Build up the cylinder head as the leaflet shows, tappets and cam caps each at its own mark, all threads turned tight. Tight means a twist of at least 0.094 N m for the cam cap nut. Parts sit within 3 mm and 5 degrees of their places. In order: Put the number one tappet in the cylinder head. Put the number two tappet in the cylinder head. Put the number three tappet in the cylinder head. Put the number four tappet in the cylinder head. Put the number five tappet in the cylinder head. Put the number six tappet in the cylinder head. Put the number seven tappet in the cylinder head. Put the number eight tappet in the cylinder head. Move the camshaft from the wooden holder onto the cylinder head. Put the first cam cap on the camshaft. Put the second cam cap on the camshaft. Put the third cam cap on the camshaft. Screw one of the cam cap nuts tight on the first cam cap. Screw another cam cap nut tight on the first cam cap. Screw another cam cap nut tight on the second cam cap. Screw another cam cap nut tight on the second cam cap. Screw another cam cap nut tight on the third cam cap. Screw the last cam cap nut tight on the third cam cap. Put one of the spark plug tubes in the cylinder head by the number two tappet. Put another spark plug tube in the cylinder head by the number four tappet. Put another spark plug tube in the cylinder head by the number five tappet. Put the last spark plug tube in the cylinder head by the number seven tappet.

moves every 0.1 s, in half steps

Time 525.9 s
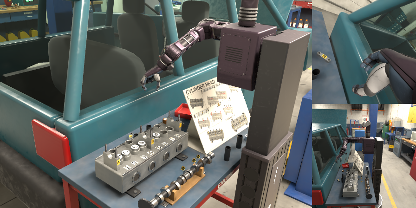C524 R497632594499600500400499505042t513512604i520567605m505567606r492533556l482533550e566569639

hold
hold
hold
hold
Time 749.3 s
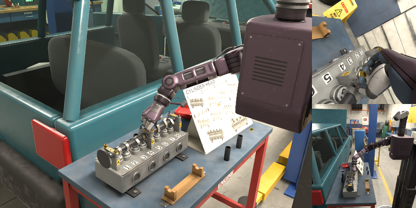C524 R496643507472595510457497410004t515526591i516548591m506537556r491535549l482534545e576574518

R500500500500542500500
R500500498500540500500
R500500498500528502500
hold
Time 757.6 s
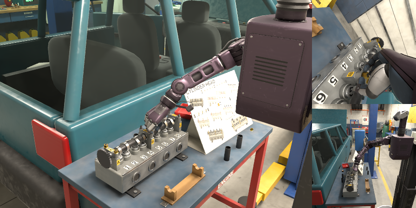C524 R500643507476595520435500424007t514525591i515553592m506536562r491534556l482533550e579567522

R456500519
R464504495
R497502468
R529496460
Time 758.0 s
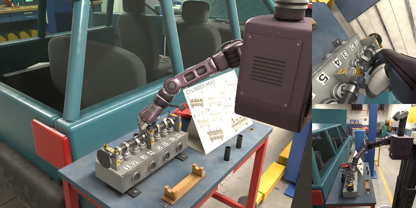C524 R493644509476595520435500424007t515526590i515553592m506536562r491534556l482533550e575568521

R542496479e528482512
R536498501
R502498528
R471502534
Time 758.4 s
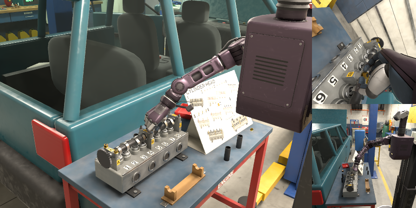C524 R500643507476595520436500424007t515526591i515553591m506536562r491534556l482533550e579566522

R458500519
R466504493
R499500468
R529498458
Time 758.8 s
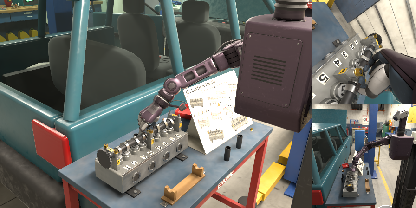C524 R494644508476595520435500424007t515526591i515553592m506536562r491534556l482533550e575568521

R542496479e528480514
R534498503
R502498528
R471500534
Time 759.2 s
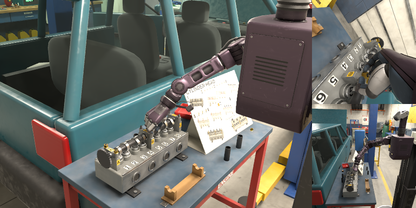C524 R500643507476595520436500424007t515526591i515553591m506536562r491534556l482533550e579566523

R458500519
R464502495
R497502468
R527498458
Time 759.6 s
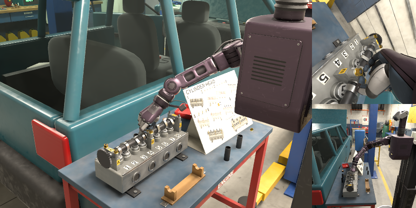C524 R494644508476595520435500424007t515526591i515553592m506536562r491534556l482533550e575567521

R542498479
R536498503
R504498528
R471500534
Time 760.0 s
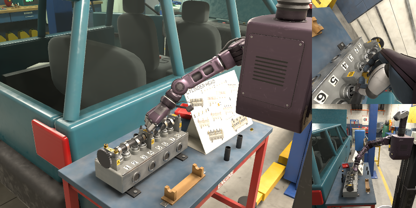C524 R500643507476595520435500424007t515526591i515553592m506536562r491534556l482533550e579567522

R456500519e464506489
R464502495
R497500468
R527498458
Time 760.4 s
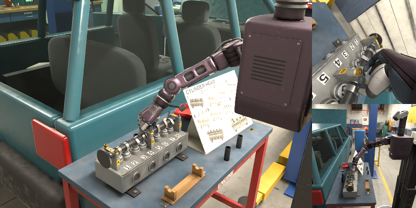C524 R494644508476595520435500424007t515526591i515553592m506536562r491534556l482533550e574567521

R540498479
R536498503
R502498528
R471500536
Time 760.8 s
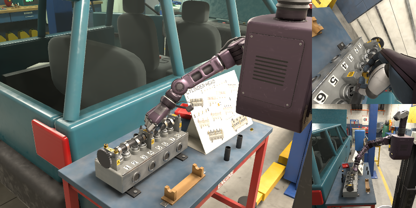C524 R500643507476595520436500424007t515526591i515554591m506536562r491534556l482533550e579566522

R458500519
R466502495
R497500466
R527498458e510476512
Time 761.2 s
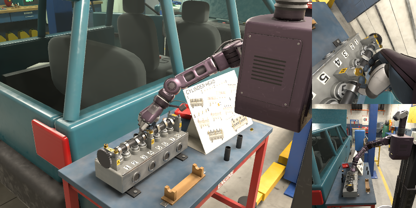C524 R494644508476595520435500424007t515526591i515553592m506536562r491534556l482533550e575567521

R542498479
R536498503
R502498526
R473500534
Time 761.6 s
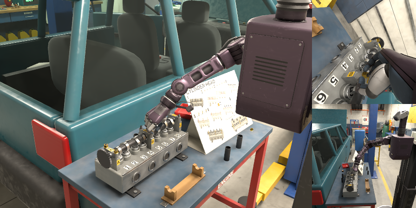C524 R500643508476595520435500424007t515526591i515554592m506536562r491534556l482533550e578566523

R464500519
R476500500i500497499
R498500482
R512498482
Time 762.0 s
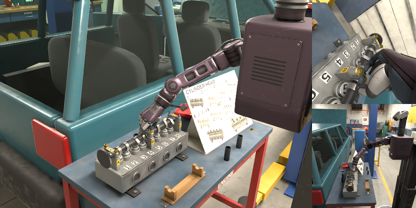C524 R495644510476595520435500424007t515526591i515553592m506536562r491534556l482533550e575567521

R514496488
hold
R500500496
hold
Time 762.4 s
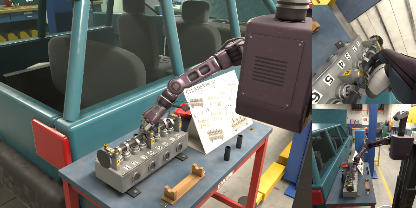C524 R497643508476595520435500424007t515526591i515553592m506536562r491534556l482533550e577566522

hold
hold
R500500498500466498500t500498500i500501500
R500500500500432498500
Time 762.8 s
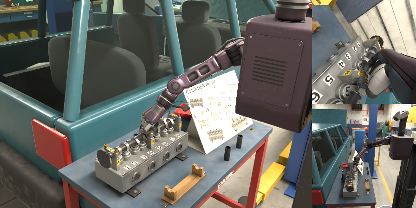C524 R497644508476595519440501420007t515526591i515553592m506536562r491534556l482533550e576568521

R500500498500408500500
R500498496500406502500i500501500
R500498494500432502500
R500498494500468500500
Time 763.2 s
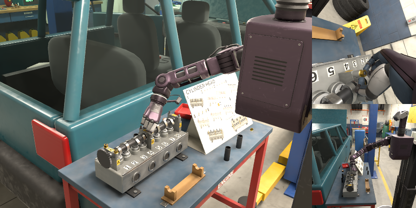C524 R496644507469595503491500400009t515524591i515555592m506536562r491534556l482533550e567573516

hold
R502498498
hold
hold
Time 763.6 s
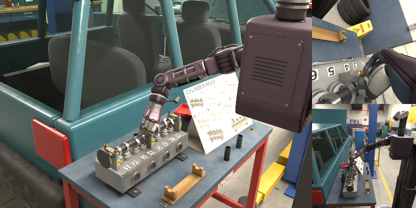C524 R497644507469595502494500400009t515524591i515555592m506536562r491534556l482533550e566573516

hold
R500500498
R500500500
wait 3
R500500496t500505500i501495500
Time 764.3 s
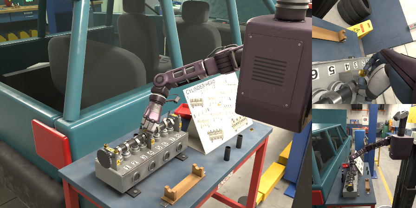C524 R496644508469595502494500400009t515524591i515555592m506536562r491534556l482533550e566573516

R500498494500498500500
Ri501495500
Ri500501500
Rt500506496i501492495m500500499r500500499l501500499
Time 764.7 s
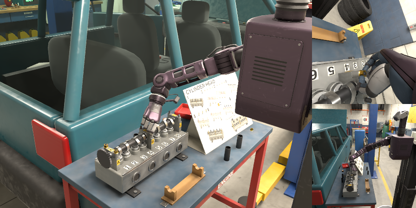C524 R496644507469595501495500400004t515528591i515552592m506536562r491534556l482533550e566573515

R500500498500504500500t502515490i503483489m500500497r500500497l501500498
R500500496500524500500t503521485i505478483
R502498498500548500500i505479484m500500497l501500498
R502498498500564500500t503522485i505478484m500500497r500500498l501500498
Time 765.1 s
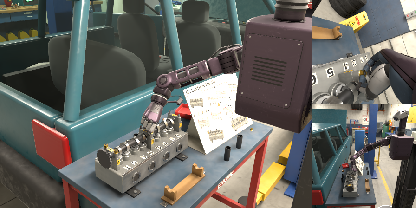C524 R496644508470595508475500403002t515529590i515550591m506537559r492534553l483533548e570573517

R502498498500566500500r500500498e548482521
R502500498500566500500m500500497r500500498l500500498
R502500498500566500500
R502500498500562500500m500500497r500500498l500500498
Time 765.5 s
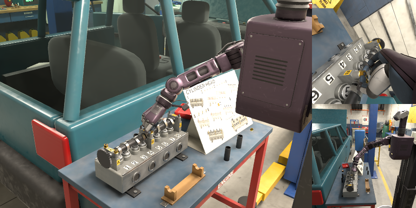C524 R497644508476595520437500422002t513529591i515550592m506537555r492534551l482533546e577569521

R502500496500556500500e502470514
R500500496500544500500
Rm500501499r500501498l500501499
R502498498500510500500
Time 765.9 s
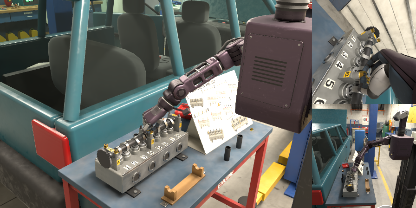C524 R497644508481595524421500439002t512529591i516549591m506537554r492534549l482533545e578566522

Rt507523483i505479484l500501499
hold
Rt506519488i504482488r500501499
R502498500t502508496i501492496
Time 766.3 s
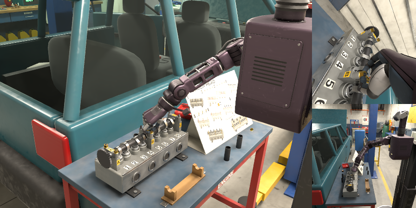C524 R497644508482595524420500440002t512529591i515549592m506538553r492535548l482534544e578566522

Rt500499500i500501500r500500501
R502500500502500500500t499497500i500503500r500499501
R500500500502498500500t500495500i500505500
R500500498502482498500t500495500e494496500
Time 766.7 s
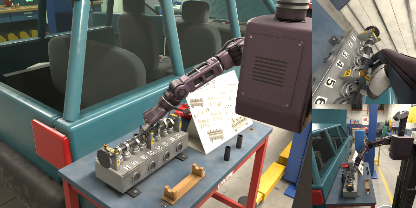C524 R497644508481595525420500440007t512526591i515552592m506538553r492534548l482534544e578566522

R500500498502464498500
R498500498500450500500t501499500m500499503r500500502l500500502
R498498498500444502500t502501500m500499506r500500503l500499502
R498498494498454502500m500499506r500499503
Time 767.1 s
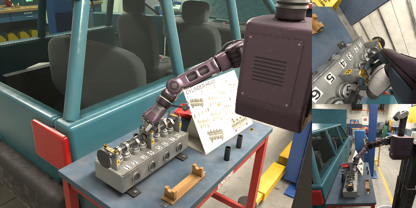C524 R497644508475595518443501418010t513523591i515555592m506536557r492534551l482533545e577568521

Rm499500505r500499503l500499504
R500498496m499500504r500500502
Rr500500502
Rr500500502
Rl501500501
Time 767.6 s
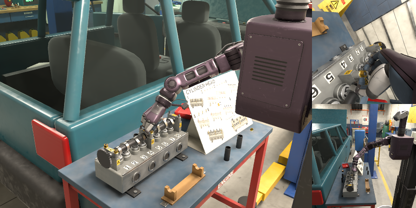C524 R497644508474595516449500414009t514524591i515555592m505536562r492533554l482533549e576570520

Rt501502500i500497500r500501502
Rt501505500i500495500
R498498498i500495500
Ri500494500
Rt500498499i500498499
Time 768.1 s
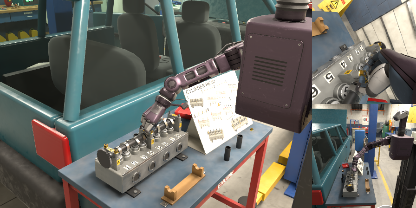C524 R497644508474595516448500414004t515528591i515551593m505536562r492534556l482533550e576570520

Rt501508494i502489493m500500499r500500498l500500499
Rt502517488i504482486m501500497l500500498
R500500498500516500500t503522486i505479484r500500497
R502498498502540498500t502521487m500500497l501500498
R502498498502556498500t503522486i505478484m500500497r500500498l501500498
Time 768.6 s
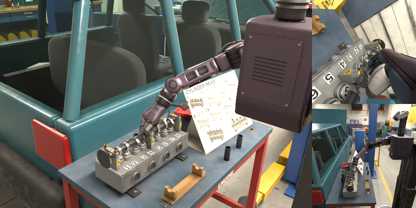C524 R497644508476595519440501420002t514529590i515550591m506536559r492534553l482533548e577569521

R502498498500554500500r499500498e504474510
R502500496498550502500m500500497r499500498l500500498
R502500496498556500500r500500498l500500498
R502500498500564500500
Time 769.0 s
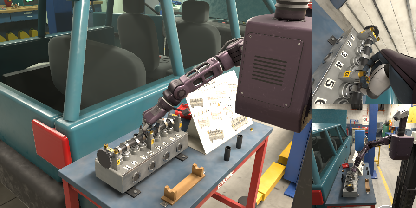C524 R497644508484595526416500445002t512529591i516549591m505536555r492534551l483533545e579568522

R502500498500568500500t506522484m500501498r500501498l500501498
R502498498502564500500
R502498498502546500500
Rm500501499r500501498l500501499
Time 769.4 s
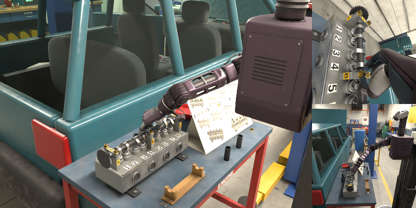C524 R497644509495595530402500482002t511529591i516549591m505537553r492535549l482534544e583579517

hold
hold
Rt506518489i504483489
R504500498t502507497i501494497
Rt500499500i500501500r500500501
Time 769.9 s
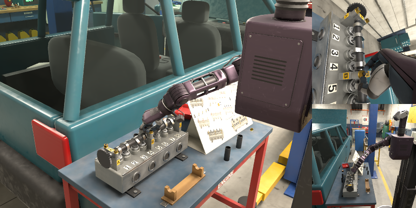C524 R497644509495595531401500484002t512529591i515549591m505538553r492535547l482535543e583580516

R504500496498494498500t500496500i500503500
R502500494498464498500t500494500i500505500
R500500494500434498500t502495500i500504500m500499504r500500502l500498502
R500498498500428500500t502498500i499503500m500498506r500499503l500499505
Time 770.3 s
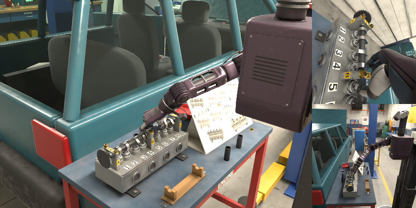C524 R497644508492595529404501471009t512525591i515553592m505538553r492535548l482535543e582575519

R500498500500438500500t502500500m500498506l500499503
R500498502500448500500m500500505r500498503l500500502e464442517
R498498500500456500500i500499500m500501504r500498503l500500501
R498498498500474502500i500499500
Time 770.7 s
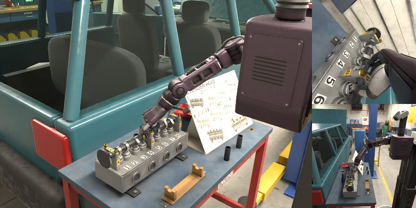C524 R497644509480595524425501434010t514524591i514555592m505536561r492533552l482533547e576564523

Rr500500502l500500501
Rm500500501r500501502l501500503
hold
R500498496
Rt501500500
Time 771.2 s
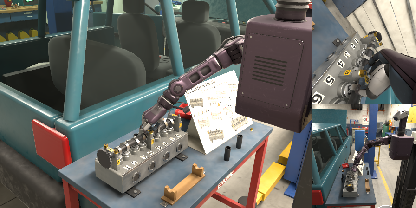C524 R497644508479595522428500430009t514524591i514555592m505537562r492534555l483533550e576565522

hold
R500498496
hold
R500498496
R500498496
hold
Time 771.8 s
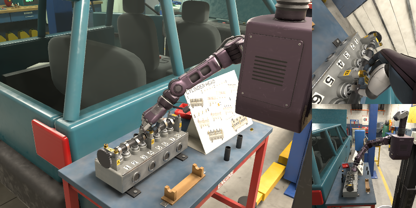C524 R497644508479595522429500430009t515524591i514555592m505537562r492534555l483533550e576564522

Rt500503500i501496500
Rt500505500i501495500
Ri501495500
R500500496500498500500i500497500
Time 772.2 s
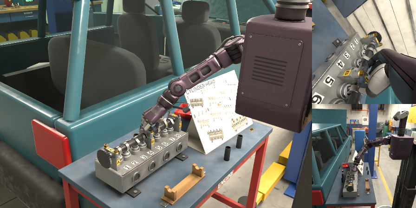C524 R497644508479595522428500430004t515527591i515551592m505537562r492534555l483533550e576564522

Rt500500498i500497498
Rt501509494i502488493m500500498r500500498l500500499
R502498496500502500500t502518488i504481486m500500497l500500498
R502498496500516498500t503521486i505479484r500500497e506502500
